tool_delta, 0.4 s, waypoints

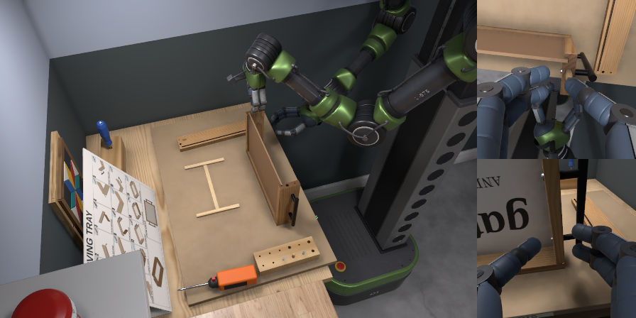R 107 977 955, -96 21 -20, -21 -1 98, 31, tips 0 -25 145, 12 24 146, -12 24 147. L 30 849 923, 0 100 -7, -28 7 96, 15, tips 0 17 146, 12 -15 146, -12 -15 147. Base. Camera 1951, -2 77 64, 100 3 0

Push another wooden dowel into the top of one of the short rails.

R500500500500500500501t500499500i500500500m500500500 L501498503500500500499t500499499i500499501m500500499 B500500500
